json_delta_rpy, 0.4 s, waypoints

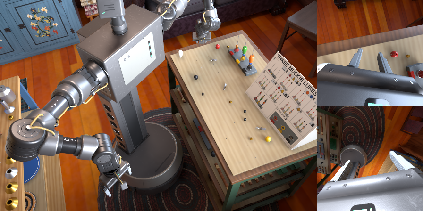R 365 -430 241, 0 0 -100, 0 -100 0, 110. L 52 623 96, -30 45 -84, 83 55 0, 44. Base. Camera 858 -604 1355, -44 41 -80, 76 64 -9

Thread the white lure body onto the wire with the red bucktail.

{"right": {"position": {"x": 0.1, "y": -0.1, "z": 0.0}}, "left": {"position": {"x": -60.3, "y": -67.6, "z": 12.5}, "rotation": {"roll": 1.0, "pitch": 0.9, "yaw": 26.4}}}
